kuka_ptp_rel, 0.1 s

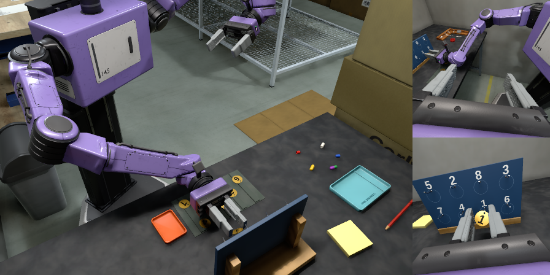R joints 83 32 67 82 -36 90 92, 724 -243 931, 92 -38 -2, -38 -92 0, 29. L joints 150 58 31 108 28 -77 101, 440 143 1139, -14 -92 -37, -97 21 -14, 94. Torso joints 720. Camera 904 -635 1554, -42 63 -65, 83 56 1

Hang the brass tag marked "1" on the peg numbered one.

R: PTP_REL {A1 -0.38, A2 -0.42, A3 0.18, A4 -1.62, A5 0.35, A6 -1.39, A7 0.78}
R: GRIP(28.0)
